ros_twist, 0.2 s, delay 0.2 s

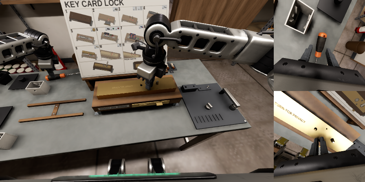R 394 -59 137, 0 0 -100, 80 -60 0, 8. L 574 460 52, 8 31 -95, 94 29 17, 46. Base. Head -1 53. Camera 114 -2 468, 60 -1 -80, -2 -100 0

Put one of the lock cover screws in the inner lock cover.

right_twist: {linear: {x: 0.000, y: 0.000, z: -0.011}, angular: {x: 0.00, y: 0.00, z: 0.00}}
right_gripper: {position: 0.000}
left_twist: {linear: {x: 0.000, y: 0.000, z: 0.000}, angular: {x: 0.00, y: 0.00, z: 0.00}}
left_gripper: {position: 0.046}
cmd_vel: {linear: {x: 0.000, y: 0.000}, angular: {z: 0.00}}
head: {pan: 0.00, tilt: 0.00}
